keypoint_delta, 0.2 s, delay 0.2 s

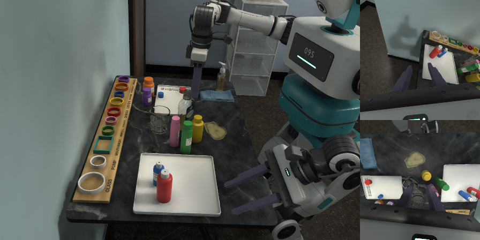R 91 519 948, -1 100 -1, -15 -1 -99, 44. L 170 559 500, -69 71 15, -22 -40 89, 54. Base. Camera 710, 4 56 82, 100 -7 0

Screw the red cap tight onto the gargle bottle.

R458475589472499500531500505 L500500500 B500500500
